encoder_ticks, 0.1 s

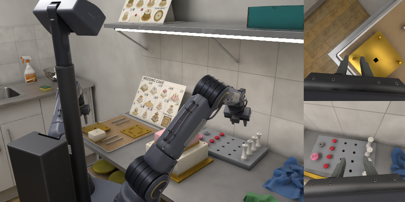R joints 17 32 7 75 -22 30 -4, 674 -360 204, 64 0 -77, 0 -100 0, 46. L joints 21 54 -32 46 15 57 -16, 596 578 69, 23 11 -97, 43 -90 0, 30. Torso joints 531. Base. Camera -573 -590 749, 82 47 -33, 48 -87 -3
2237,2418,2131,2906,1794,2393,2001,46,2285,2665,1682,2568,2215,2700,1863,30,531,0,0,2048

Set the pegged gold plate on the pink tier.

2236,2418,2130,2905,1794,2393,2002,46,2289,2674,1683,2569,2216,2691,1867,30,531,0,0,2048
